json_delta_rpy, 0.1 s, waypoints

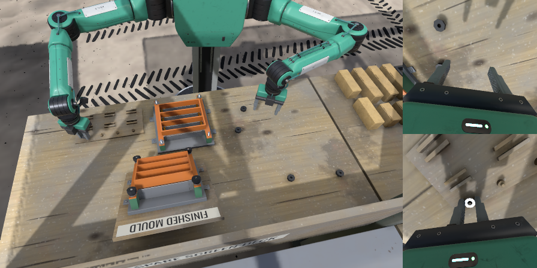R 607 -553 27, 0 0 -100, 21 98 0, 21. L 528 238 115, 0 0 -100, 29 96 0, 81. Base. Camera 1188 -58 953, -54 2 -84, 1 100 1

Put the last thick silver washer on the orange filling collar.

{"right": {"position": {"x": 0.7, "y": 4.3, "z": 18.3}, "rotation": {"roll": 0.5, "pitch": 0.0, "yaw": -0.4}, "grip": 0.00}, "left": {"position": {"x": -0.1, "y": 0.1, "z": 0.0}}}
